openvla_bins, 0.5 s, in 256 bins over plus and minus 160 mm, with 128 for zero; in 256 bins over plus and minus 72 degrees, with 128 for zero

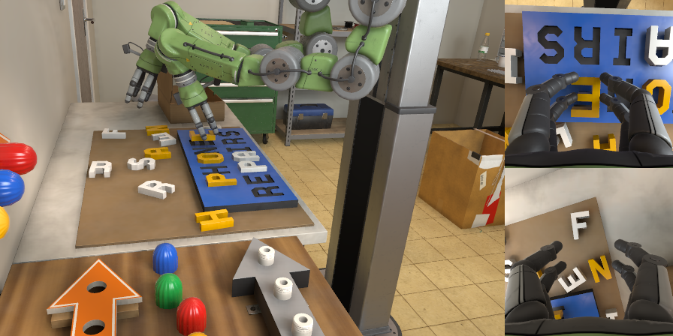R -344 -211 1341, -41 86 30, -3 -34 94, 77, tips 18 -47 147, 18 46 147, -18 46 147, -18 -46 147. L -128 -109 1280, 32 83 46, 26 39 -88, 30, tips 18 23 147, 18 -23 146, -18 -25 147, -18 25 146. Base. Camera 1292, 6 -92 -39

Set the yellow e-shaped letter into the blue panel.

128 128 128 128 128 128 156 128 128 128 128 128 128 128 128 128 128 128 128 127 133 129 128 128 128 62 128 128 128 128 128 128 128 130 128 128 126 128 128 128 128
